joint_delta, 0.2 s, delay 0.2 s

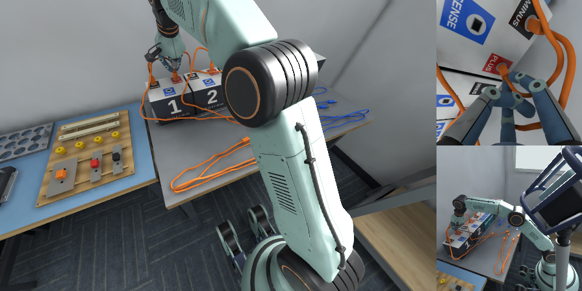R joints -11 24 47 -6 70 8, 682 103 170, 43 2 -90, 90 5 43, 16, tips 0 29 102, 9 2 149, -10 1 149. Torso joints 34. Base. Camera 88 180 447, 54 -24 -81, -41 -91 0

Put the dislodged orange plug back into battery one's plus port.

R500500501500502500504t500500500i498506498m503506498 B500500500
